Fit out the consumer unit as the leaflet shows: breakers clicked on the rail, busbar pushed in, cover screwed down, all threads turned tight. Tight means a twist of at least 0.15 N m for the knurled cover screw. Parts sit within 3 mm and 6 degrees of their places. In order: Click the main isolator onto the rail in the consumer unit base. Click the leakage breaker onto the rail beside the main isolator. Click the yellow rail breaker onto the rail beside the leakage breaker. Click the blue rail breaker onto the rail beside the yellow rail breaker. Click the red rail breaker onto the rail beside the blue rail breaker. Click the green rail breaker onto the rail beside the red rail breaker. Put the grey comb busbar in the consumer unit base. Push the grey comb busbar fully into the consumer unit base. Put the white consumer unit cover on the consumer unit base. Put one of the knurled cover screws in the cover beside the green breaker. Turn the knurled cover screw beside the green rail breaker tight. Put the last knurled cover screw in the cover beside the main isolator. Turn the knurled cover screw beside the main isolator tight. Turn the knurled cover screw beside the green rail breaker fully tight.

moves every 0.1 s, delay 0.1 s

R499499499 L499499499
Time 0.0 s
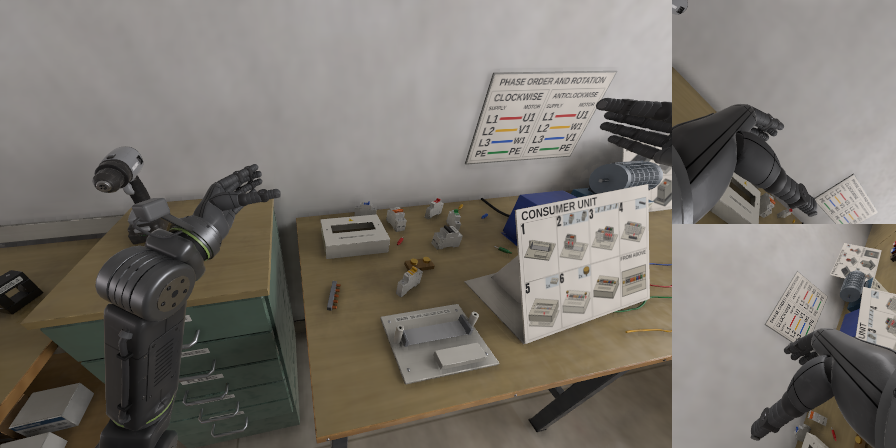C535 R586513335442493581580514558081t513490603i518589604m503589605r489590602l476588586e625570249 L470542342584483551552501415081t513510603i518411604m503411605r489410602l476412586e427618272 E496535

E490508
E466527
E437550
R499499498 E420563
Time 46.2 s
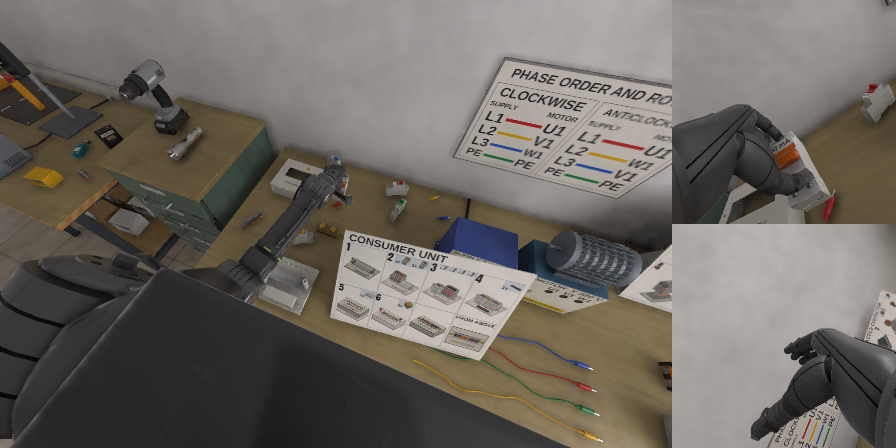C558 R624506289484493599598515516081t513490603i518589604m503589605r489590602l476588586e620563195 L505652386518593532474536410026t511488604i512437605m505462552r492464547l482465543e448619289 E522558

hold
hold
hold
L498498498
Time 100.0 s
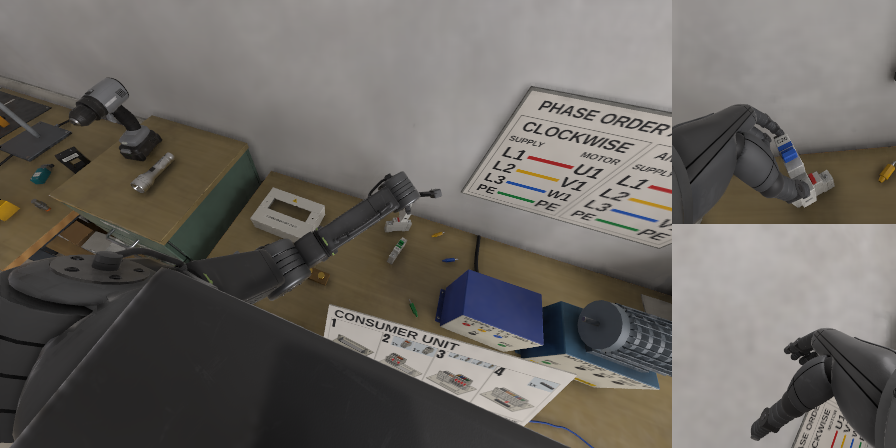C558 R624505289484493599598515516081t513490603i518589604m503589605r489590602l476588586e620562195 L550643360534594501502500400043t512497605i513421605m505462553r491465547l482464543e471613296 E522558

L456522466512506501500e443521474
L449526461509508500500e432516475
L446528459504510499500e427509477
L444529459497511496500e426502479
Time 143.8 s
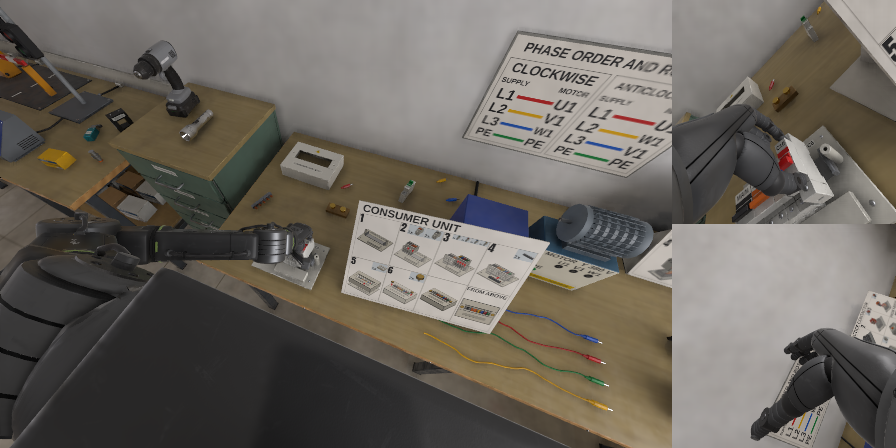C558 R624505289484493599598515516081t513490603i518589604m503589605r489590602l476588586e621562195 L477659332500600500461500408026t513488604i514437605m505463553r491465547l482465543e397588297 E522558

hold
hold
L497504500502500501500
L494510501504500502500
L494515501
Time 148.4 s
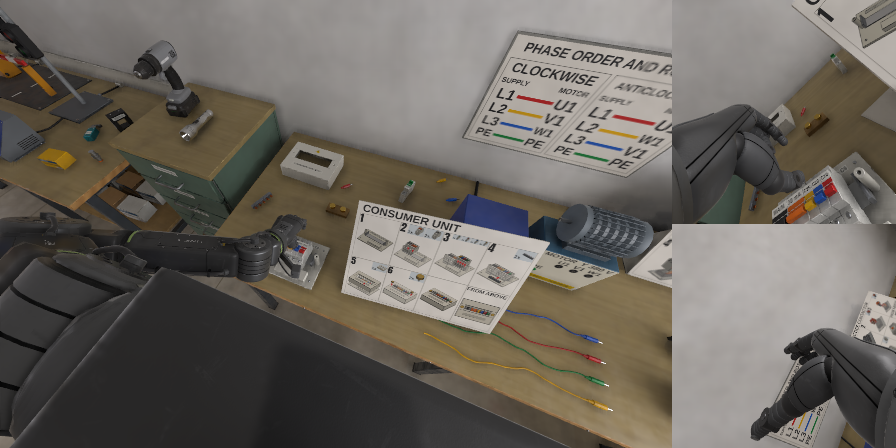C558 R624505289484493599598514516081t513490603i518589604m503589605r489590602l476588586e621562195 L475643333508596527462528412023t513485604i513436605m505463563r492466556l482467551e391582293 E522558

Lm500500499 B529501500
B538501499
B546501499
B552501499
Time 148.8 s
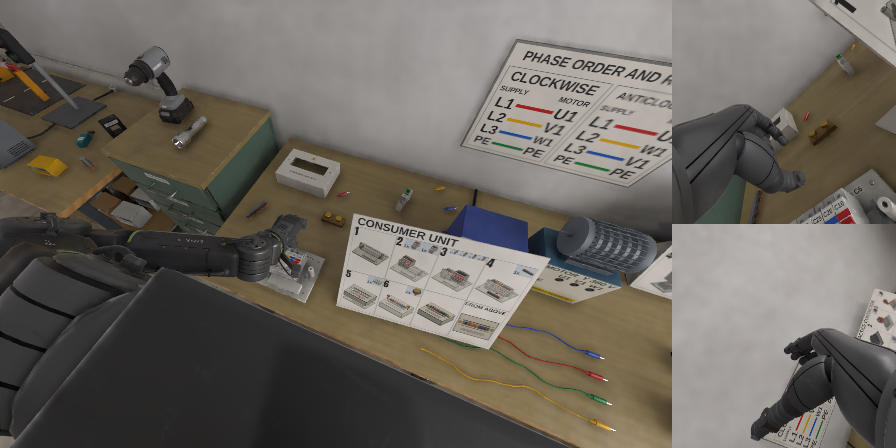C558 R624505290485493599598514516081t513490603i518589604m503589605r489590602l476588586e620562194 L475643333508596527462529412023t513486605i513436605m505463562r492466556l482467551e391582292 E522558

B556502499
B558502499
B557502500
B554501500
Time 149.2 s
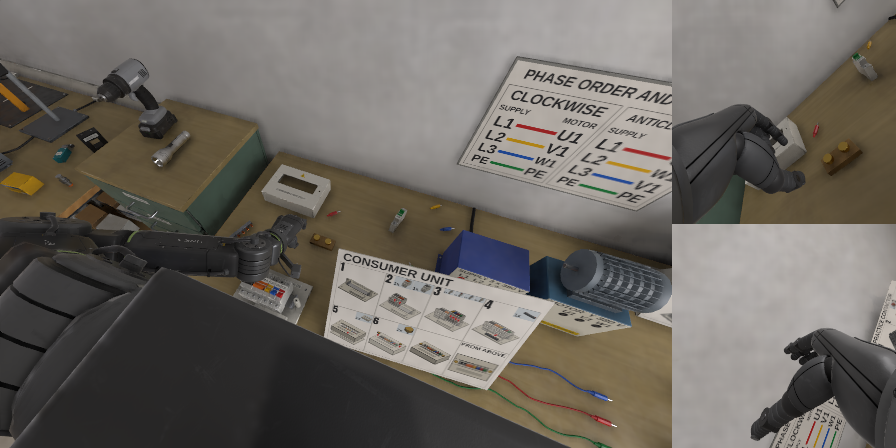C558 R624505289484493599598515516081t513490603i518589604m503589605r489590602l476588586e620562192 L475643333508596527462528412023t513486605i513436605m505463562r492466556l482467551e390582290 E522558

B549501499
B542501499
B533501499
B523500500
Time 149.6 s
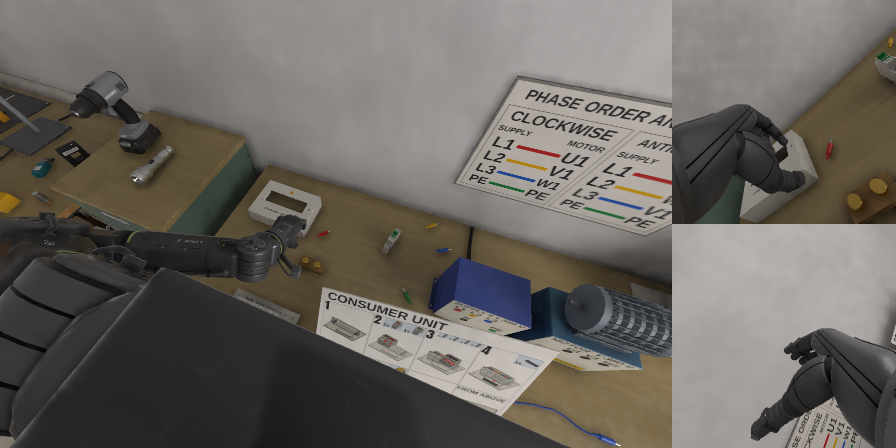C558 R624505289484493599598515516081t513490603i518589604m503589605r489590602l476588586e619562192 L474643332508596527462528412023t513486605i513436605m505463562r492466556l482467551e390582290 E522558

B512500500
hold
hold
hold
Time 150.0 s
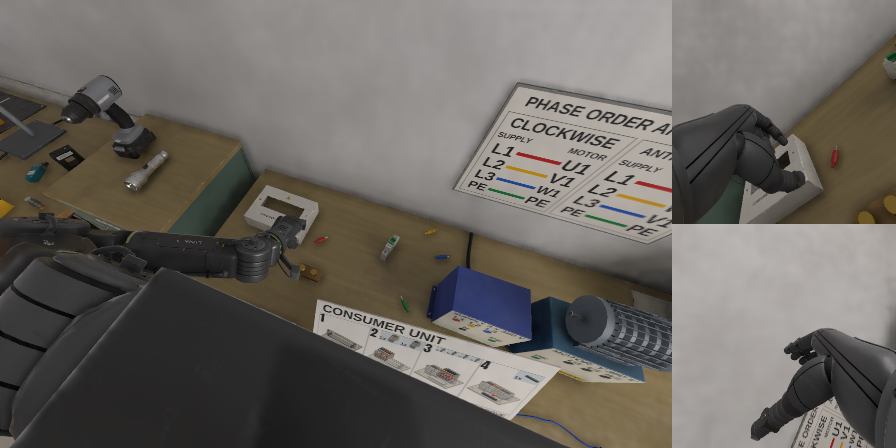C558 R624505289484492598598514517081t513490603i518589604m503589605r489590602l476588586e621563195 L475643332508596527462528412023t513486605i513436605m505463562r492466556l482467551e391582293 E522558

hold
hold
hold
hold
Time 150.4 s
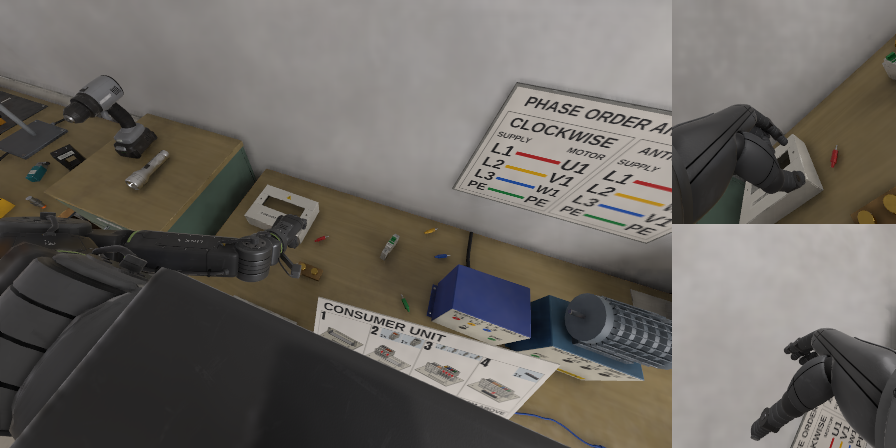C558 R624505289484493599598515516081t513490603i518589604m503589605r489590602l476588586e621562195 L475643333508596527462528412023t513486605i513436605m505463562r492466556l482467551e391582293 E522558

L499499498
hold
hold
hold
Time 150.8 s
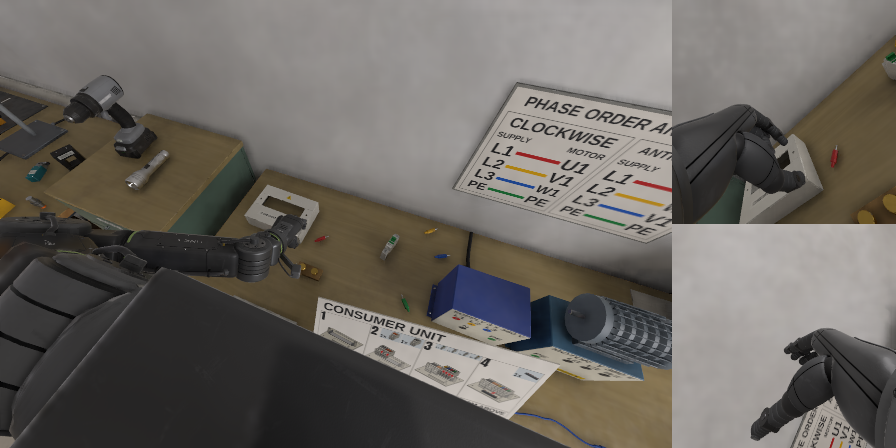C558 R624505289484493599598514516081t513490603i518589604m503589605r489590602l476588586e621562195 L475643333508596527462528412023t513486605i513436605m505463562r492466556l482467551e391582293 E522558

hold
hold
L500487499
L503476499501503500500
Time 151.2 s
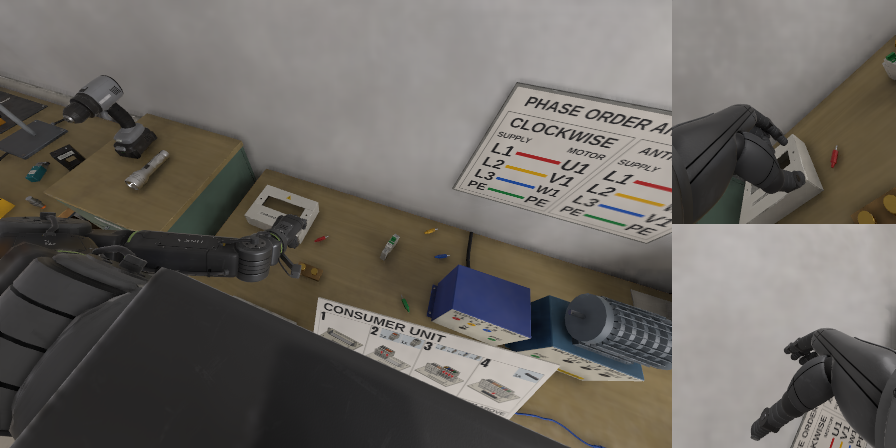C558 R624505289484493599598515516081t513490603i518589604m503589605r489590602l476588586e621562195 L475643333508596527462528412023t513486605i513436605m505463562r492466556l482467551e391582293 E522558

L516472501503513502500
L531477503506525503500
L544486505507534505500
L551492505508539505500
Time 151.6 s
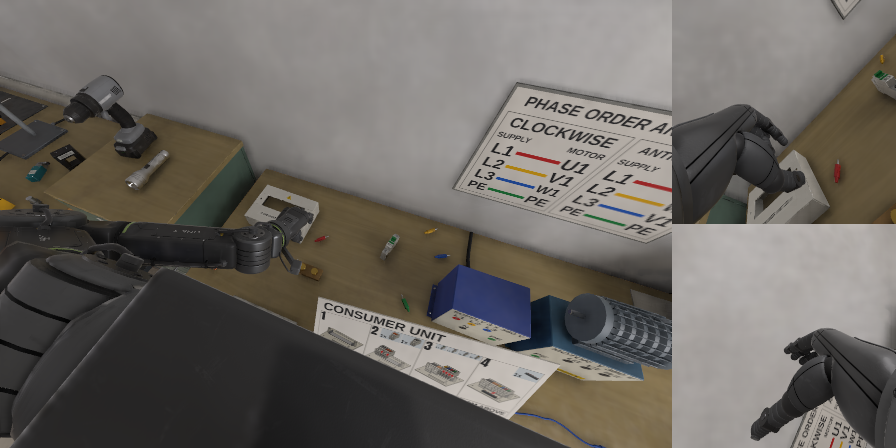C558 R624505289485493599598515516081t513490603i518589604m503589605r489590602l476588586e621562195 L481636333510595529449530420023t513486605i513436605m505463562r492466556l482467551e391580295 E522558

L554496505509542506500
L555497506509543506500
L556498506508543507500
L556498506508543507500e538493545
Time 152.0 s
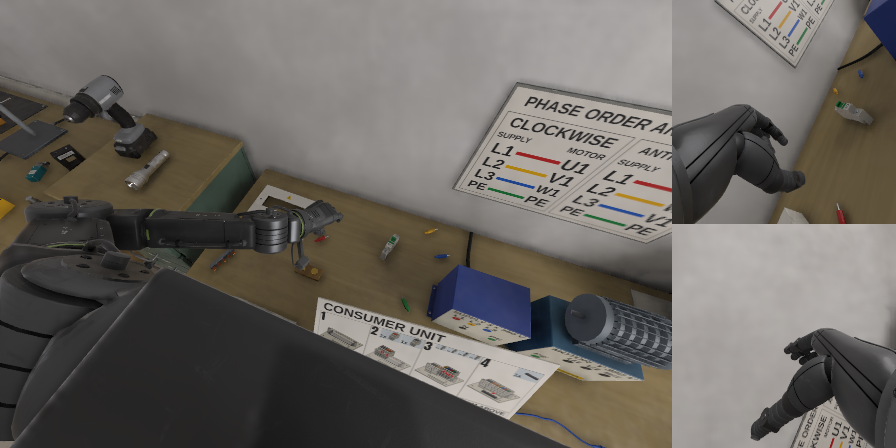C558 R624505289485493599598515516081t513490603i518589604m503589605r489590602l476588586e621562195 L498635335517594531417530452023t513486605i513436605m505463562r492466556l482467551e397583301 E522558

L557498506508543508500
L557498506507544508500
L557498505505544510500
L555498505503542511500
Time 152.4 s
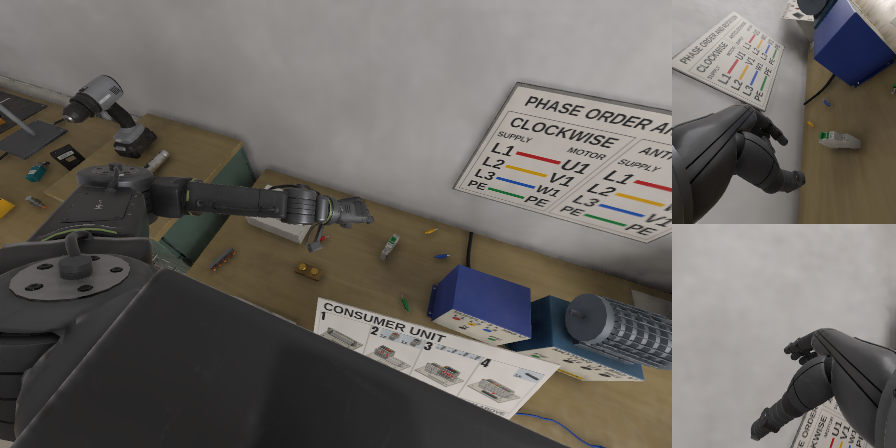C558 R624505289485493599598515516081t513490603i518589604m503589605r489590602l476588586e621562195 L516635336523593529403524498023t513486605i513436605m505463562r492466556l482467551e410580316 E522558

L547497509501536513500e582431552
L539497512500530514500e574448535
L534497513499526514500e562475519
L536507508496527514500e563505508
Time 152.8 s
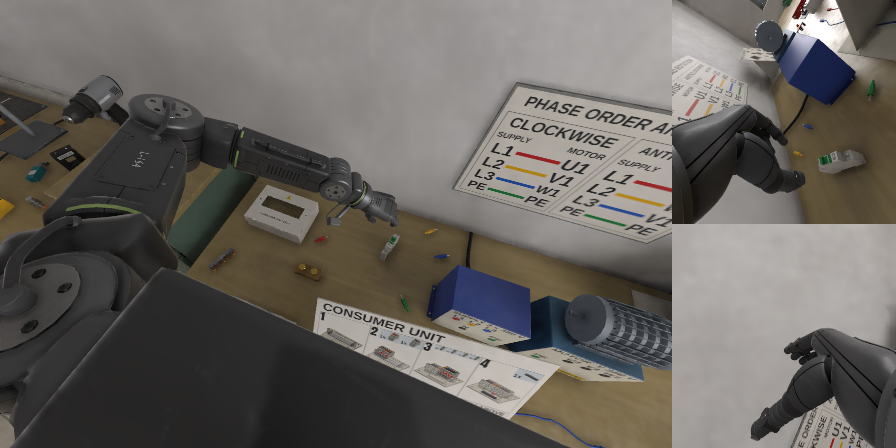C558 R624505289485493599598515516081t513490603i518589604m503589605r489590602l476588586e620562195 L531636339519596521407510536023t513486605i513436605m505463562r492466556l482467551e433563332 E522558

L537521504494528514500
L529539500494522511500
L518552498
L508554498498506502500
